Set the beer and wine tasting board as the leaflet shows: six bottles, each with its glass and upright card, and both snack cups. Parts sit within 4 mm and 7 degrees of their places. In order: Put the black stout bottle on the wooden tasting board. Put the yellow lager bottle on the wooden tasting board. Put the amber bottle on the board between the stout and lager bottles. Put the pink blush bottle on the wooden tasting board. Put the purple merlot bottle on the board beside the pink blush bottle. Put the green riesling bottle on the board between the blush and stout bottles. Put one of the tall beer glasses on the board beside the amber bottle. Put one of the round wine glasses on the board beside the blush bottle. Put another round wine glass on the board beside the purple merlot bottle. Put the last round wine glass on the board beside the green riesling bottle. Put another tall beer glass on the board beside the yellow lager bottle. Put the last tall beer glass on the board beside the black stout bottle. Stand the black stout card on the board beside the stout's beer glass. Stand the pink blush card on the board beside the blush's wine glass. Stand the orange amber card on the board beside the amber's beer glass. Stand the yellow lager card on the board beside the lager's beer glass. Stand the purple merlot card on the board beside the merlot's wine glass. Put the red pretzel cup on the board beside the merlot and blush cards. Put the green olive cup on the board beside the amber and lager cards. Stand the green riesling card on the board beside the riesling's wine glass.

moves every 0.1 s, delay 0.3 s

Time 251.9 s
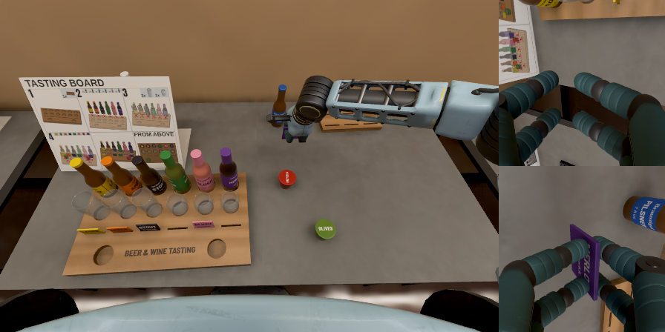C557 R533626365498592539495461592000t518498628i519513633m481513633r481499626e592550299 L365603289500592539500539408012t519501628i519473631m481473631r481500625e389530198 E500557

B491519500
B495510500
hold
R503500500
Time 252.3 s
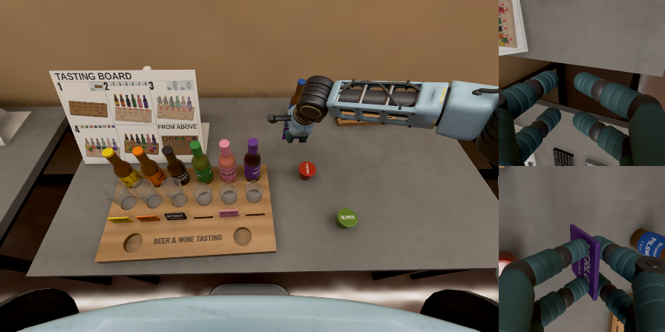C557 R533626365498592539495461592000t518498628i519513633m481513633r481499626e591551298 L365603290500592539500539408012t519501628i519473631m481473631r481500625e388530198 E500557

hold
hold
hold
hold
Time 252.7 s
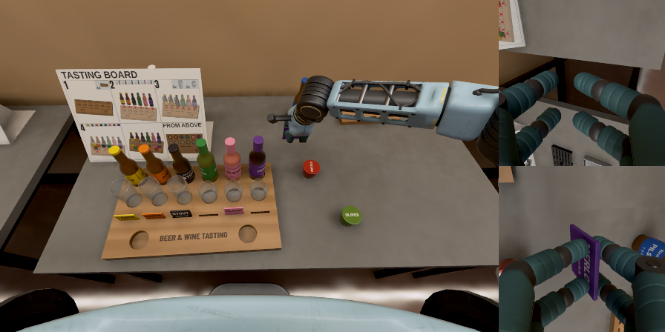C557 R533626365498592539495461592000t518498628i519513633m481513633r481499626e592550299 L365602290500592539500539408012t519501628i519473631m481473631r481500625e388530198 E500557

hold
hold
R501499487500500501500
R500498474
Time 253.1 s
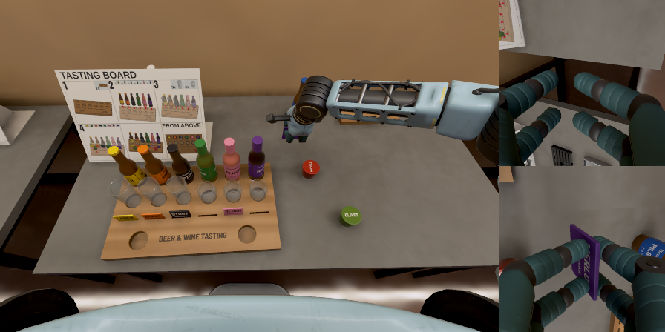C557 R533626364498592539495461592000t518498628i519513633m481513633r481499626e592550299 L364603289500592539500539408012t519501628i519473631m481473631r481500625e389531198 E500557

R499496457500500502500
R499495445500500503500
R497495438500500503500e523497484
R493495435500500503500e519497486
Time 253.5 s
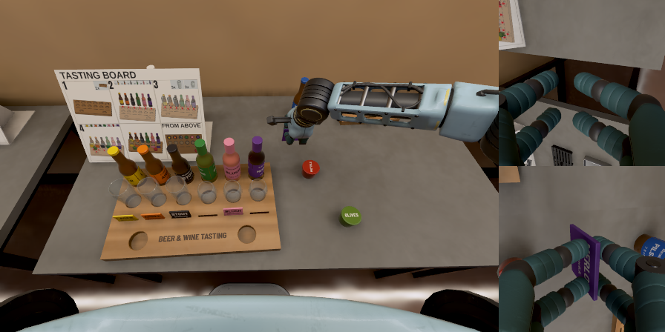C557 R533626361497592539495461592000t518498628i519513633m481513633r481499626e593550297 L364603289500592539500539408012t519501628i519473631m481473631r481500625e388530198 E500557

R486495436500500503500e510498492
R478495438499500503500e501501499
R470496442499500503500e489503508
R463497445499500503500
